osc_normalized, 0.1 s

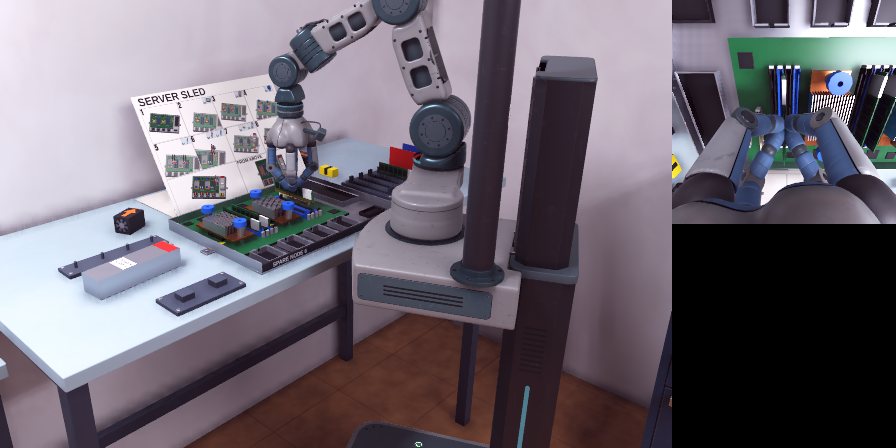R 409 -172 77, -1 -1 -100, 94 34 -1, 4, tips 0 -11 155, 12 0 156, 0 12 156, -11 0 156. Base. Camera -149 1161 584, 30 -87 -39, -95 -32 0

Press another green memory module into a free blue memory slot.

[0.014, 0.024, -0.018, 0.000, 0.000, 0.000, 1.00, 0.000, 0.000, 0.000, 0.000, 0.000, 0.000, 0.000, 0.000, 0.000, 0.000, 0.000, 0.000, 0.000, 0.000, 0.000]
